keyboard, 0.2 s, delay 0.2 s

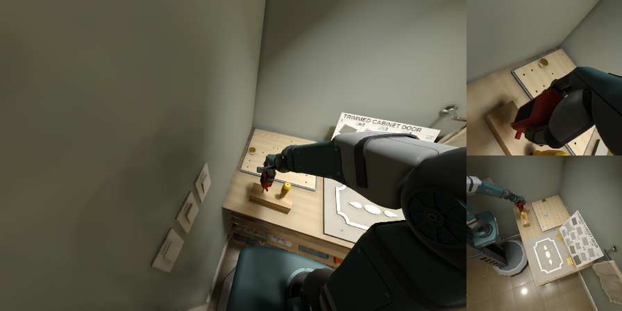R 140 604 377, -7 99 -16, 1 16 99, 38, tips 15 19 124, 22 70 125, 4 75 125. Base. Camera 816, 0 78 62, 100 0 0

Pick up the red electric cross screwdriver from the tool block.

> d30 r24 w7 e4 x15
